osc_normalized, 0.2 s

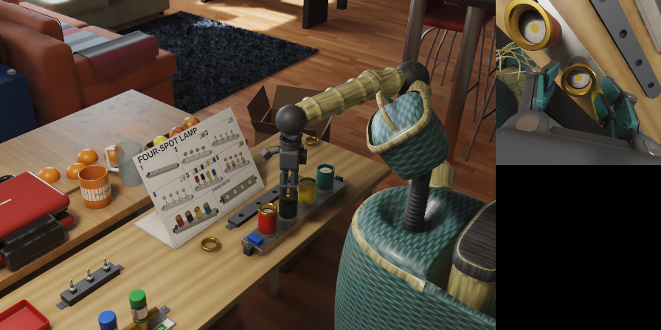R 499 -141 139, 0 0 -100, 55 -84 0, 66. Base. Camera -328 1011 1120, 55 -64 -54, -76 -65 -1

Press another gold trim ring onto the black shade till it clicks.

[0.003, 0.001, 0.004, 0.000, 0.000, 0.000, -0.19, 0.000, 0.000, 0.000]
